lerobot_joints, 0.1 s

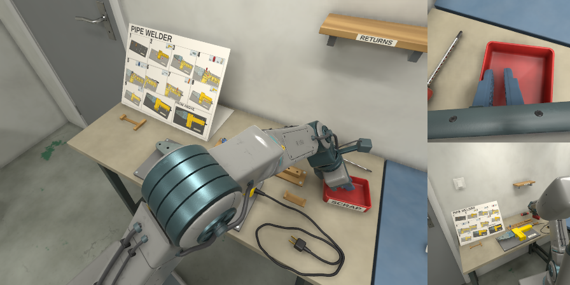R joints 21 31 14 90 -57 41 -99, 683 -229 11, 39 -53 -75, -81 -59 0, 14. Torso joints 253. Camera 192 -193 567, 49 46 -74, 67 -74 -3
{"j1.pos": 21.1, "j2.pos": 30.9, "j3.pos": 13.6, "j4.pos": 89.6, "j5.pos": -56.5, "j6.pos": 41.3, "j7.pos": -99.4, "grip.pos": 13, "t1.pos": 252.9}

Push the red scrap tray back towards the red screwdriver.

{"j1.pos": 20.2, "j2.pos": 33.5, "j3.pos": 13.9, "j4.pos": 85.2, "j5.pos": -56.1, "j6.pos": 43.0, "j7.pos": -100.4, "grip.pos": 13, "t1.pos": 252.9}
